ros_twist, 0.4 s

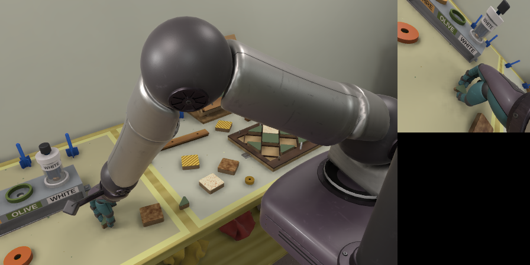R 458 387 17, 0 0 -100, 98 17 0, 18, tips 15 29 125, 24 61 126, 6 63 126, -10 40 66, -21 39 59. Base. Camera -134 464 610, 72 -45 -53, -55 -83 -4

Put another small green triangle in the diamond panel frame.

twist: {linear: {x: 0.000, y: 0.000, z: 0.000}, angular: {x: 0.00, y: 0.00, z: 0.00}}
gripper: {position: 0.000}
thumb: {thumb_x: 0.000, thumb_y: 0.008, thumb_z: -0.003}
index: {index_x: -0.001, index_y: -0.008, index_z: -0.001}
middle: {middle_x: 0.000, middle_y: -0.005, middle_z: -0.002}
ring: {ring_x: 0.000, ring_y: 0.000, ring_z: 0.000}
little: {little_x: 0.000, little_y: 0.000, little_z: 0.000}
cmd_vel: {linear: {x: 0.000, y: 0.000}, angular: {z: 0.000}}
